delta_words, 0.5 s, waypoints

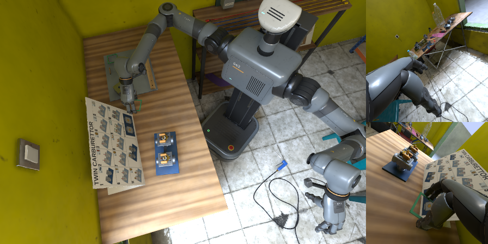R -289 942 499, -1 100 -1, -6 -1 -100, 65, tips 17 6 124, 27 88 125, 6 87 125, -13 41 61. L 460 826 -20, -1 100 0, -16 0 99, 96, tips 17 13 122, 29 -106 123, 6 -107 125, -18 -107 121. Base. Camera 1064, -3 92 39, 100 3 0

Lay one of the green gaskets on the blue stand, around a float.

R right 100 up 29 near 167 ccw 7 close 15t501503500i500499500m500498500r500500501 L right 0 B500500500
